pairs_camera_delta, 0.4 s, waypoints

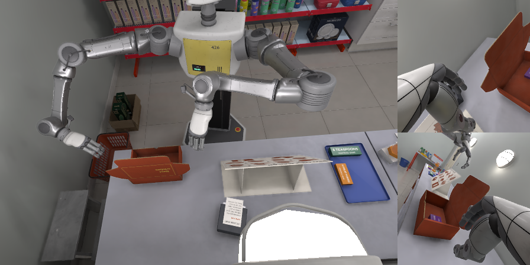R -489 89 1060, 45 61 65, 79 7 -61, 39, tips 14 23 134, 25 78 135, 7 79 135, -11 79 131. L -1 18 878, 10 44 89, 27 -87 40, 62, tips 12 -12 134, 25 -90 135, 7 -90 135, -11 -90 132. Base. Camera 1886, -7 -52 -85

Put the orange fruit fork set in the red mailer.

R: position x=+0 y=+0 z=+0 grip=-1 thumb thumb_x=+0 thumb_y=+0 thumb_z=+0 middle middle_x=+0 middle_y=+0 middle_z=+0 ring ring_x=+0 ring_y=+0 ring_z=+0 | L: position x=+131 y=+43 z=-61 rotation rx=-2.2 ry=+8.4 rz=+10.9 grip=+1 thumb thumb_x=+0 thumb_y=+0 thumb_z=+0 index index_x=+0 index_y=-1 index_z=+0 middle middle_x=+0 middle_y=+1 middle_z=+1 ring ring_x=+0 ring_y=+0 ring_z=+0 | base forward=+0 left=+0 turn_left=+0.0
